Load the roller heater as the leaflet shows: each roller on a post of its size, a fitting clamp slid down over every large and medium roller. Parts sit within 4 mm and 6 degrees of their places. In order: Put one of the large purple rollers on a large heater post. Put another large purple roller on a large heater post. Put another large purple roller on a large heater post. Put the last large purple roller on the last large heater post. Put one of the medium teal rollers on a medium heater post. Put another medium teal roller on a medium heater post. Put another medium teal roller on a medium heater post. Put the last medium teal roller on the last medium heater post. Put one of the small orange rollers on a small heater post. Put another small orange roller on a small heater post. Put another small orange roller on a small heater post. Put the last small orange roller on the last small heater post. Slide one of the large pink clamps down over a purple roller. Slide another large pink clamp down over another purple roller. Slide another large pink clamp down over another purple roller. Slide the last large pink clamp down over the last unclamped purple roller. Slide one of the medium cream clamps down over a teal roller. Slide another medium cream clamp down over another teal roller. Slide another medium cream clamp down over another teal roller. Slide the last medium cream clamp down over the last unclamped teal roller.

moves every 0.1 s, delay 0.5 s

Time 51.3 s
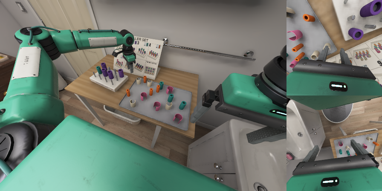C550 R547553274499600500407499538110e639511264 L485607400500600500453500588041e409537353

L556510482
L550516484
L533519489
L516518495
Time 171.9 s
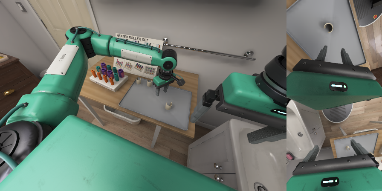C550 R547553274499600500407499538110e639511264 L532609347500600500411500454047e439540361

hold
hold
hold
hold
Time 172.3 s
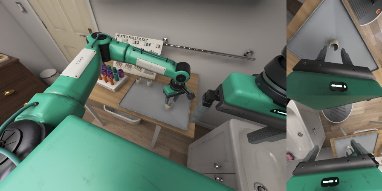C550 R547553274499600500407499538110e638511264 L544620340499600500405499470047e456546362

L498499500
hold
L498500500
hold
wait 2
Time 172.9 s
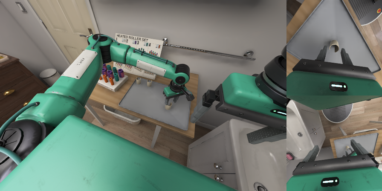C550 R547553274499600500407499538110e639511264 L544620340500600500405500470047e456547362

L499508500500502500500
L499518501500503500500
L500521500
L500518500500501500500
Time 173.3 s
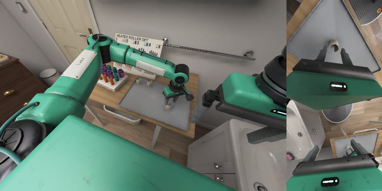C550 R547553274499600500407499538110e639511264 L544621340500600500405500470047e456547362

L499511499
hold
hold
hold
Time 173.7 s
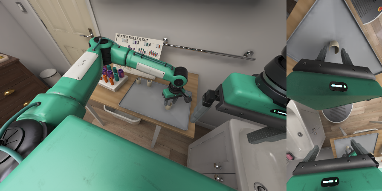C550 R547553274499600500407499538110e639511264 L544626340500600500404500472047e456549362

L500499500501500500485
hold
L499499499500500500500
hold
L499496499500500500495
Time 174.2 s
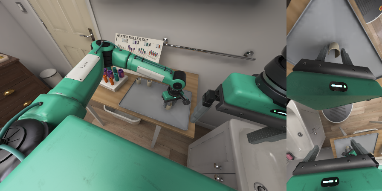C550 R547553274499600500407499538110e639511264 L544630340500600500404500473047e456552362

L499481499e498486500
L499464500
L497454501500503500500
L492454504500507500500
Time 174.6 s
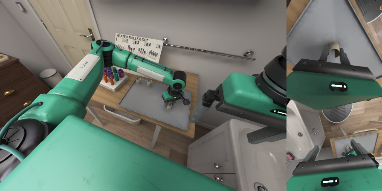C550 R547553274499600500407499538110e639511264 L544630340500600500404500473036e456552362

L484458511500514500500
L475465518500520500500
L468477523500528501500e465492499
L464487527500535501500e462497498
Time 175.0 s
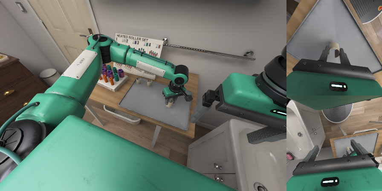C550 R547553274499600500407499538110e639511264 L543617341500600500403500474036e455545362

L462494529500539500500e459504497
L461496529500541500500e460505495
L461498529500542501500e462505494
L462498529500542501500
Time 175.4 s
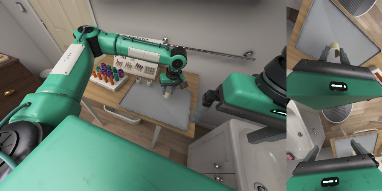C550 R547553274499600500407499538110e639511264 L536603347501600500400501497036e447539361

L462497529501542500500
L462498529501542500500
L462498530501543501500e470503490
L462498530500543501500
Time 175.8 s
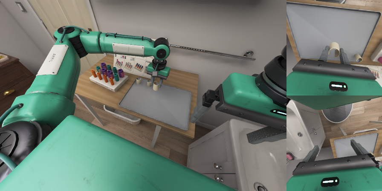C550 R547553274499600500407499538110e639511264 L520601359501600500415501553036e429539360

L462497529500542501500
L462498528501542500500
L462497529501543500500e479504490
L463497529501543500500e481502490
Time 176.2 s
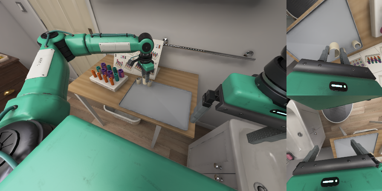C550 R547553274499600500407499538110e639511264 L504600372501600500462500593036e414543356

L463497529501542500500e484501491
L463497528501542500500e486504492
L462497529501543501500e490502494
L462498529501542501500e492502495
